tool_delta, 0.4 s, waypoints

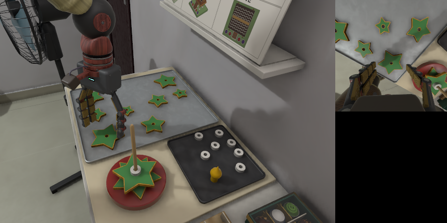R -154 433 433, -5 99 -11, 88 -1 -47, 94. Camera 497, 3 65 76, 100 -4 0

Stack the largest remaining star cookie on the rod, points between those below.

R505495502501497495500
